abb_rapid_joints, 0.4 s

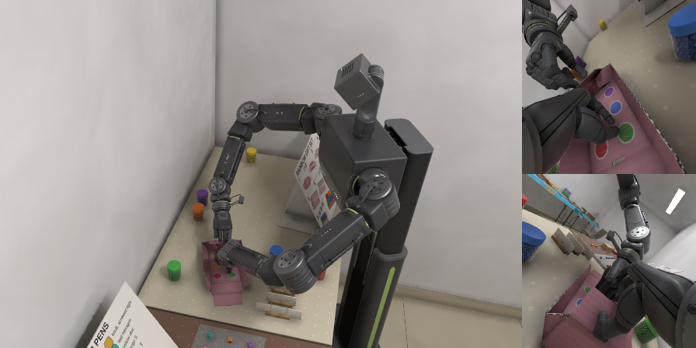R joints 73 45 -116 94 -13 25 69, 437 -76 71, 3 38 -92, 7 92 38, 29, tips 13 11 91, 13 68 91, 5 37 63, -8 34 56, -18 33 50. L joints 65 25 -104 83 94 -31 -41, 444 -12 14, 0 -1 -100, -2 100 -1, 0, tips 13 -31 104, 13 -48 105, 6 -37 62, -8 -34 56, -18 -33 50. Torso joints 779. Base. Camera 697 1204 1335, -22 -78 -59, -97 23 6
T_ROB_R: MoveAbsJ [72.7,45.3,-115.8,93.5,-12.5,24.7,68.7], vmax, fine, tool0;
T_ROB_R: g_MoveTo 28.8;
T_ROB_R: Set_thumb [13.0,10.8,90.7];
T_ROB_R: Set_index [13.3,67.6,91.5];
T_ROB_R: Set_middle [4.9,36.8,62.8];
T_ROB_R: Set_ring [-8.5,33.6,56.0];
T_ROB_R: Set_little [-17.6,32.9,50.3];
T_ROB_L: MoveAbsJ [64.5,24.7,-104.2,83.4,93.6,-31.3,-40.7], vmax, fine, tool0;
T_ROB_L: g_MoveTo 0.0;
T_ROB_L: Set_thumb [13.2,-30.9,104.1];
T_ROB_L: Set_index [13.3,-48.3,105.2];
T_ROB_L: Set_middle [5.5,-37.0,62.0];
T_ROB_L: Set_ring [-8.1,-34.0,55.5];
T_ROB_L: Set_little [-18.3,-33.2,49.8];
Set_torso [778.8];
Set_base [0.0,0.0,0.0];

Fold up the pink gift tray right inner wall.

T_ROB_R: MoveAbsJ [87.2,44.1,-127.3,100.7,-15.7,19.6,79.6], vmax, fine, tool0;
T_ROB_R: g_MoveTo 27.8;
T_ROB_R: Set_thumb [13.0,11.8,89.7];
T_ROB_R: Set_index [13.2,67.3,91.5];
T_ROB_R: Set_middle [4.9,36.7,62.8];
T_ROB_R: Set_ring [-8.6,34.4,55.4];
T_ROB_R: Set_little [-18.1,32.9,50.3];
T_ROB_L: MoveAbsJ [63.6,24.1,-104.3,81.9,93.9,-31.2,-41.8], vmax, fine, tool0;
T_ROB_L: g_MoveTo 13.4;
T_ROB_L: Set_thumb [10.2,-24.0,105.2];
T_ROB_L: Set_index [10.4,-63.2,107.1];
T_ROB_L: Set_middle [5.5,-36.9,62.0];
T_ROB_L: Set_ring [-8.1,-34.0,55.6];
T_ROB_L: Set_little [-18.2,-33.2,49.9];
Set_base [-0.1,0.0,0.0];
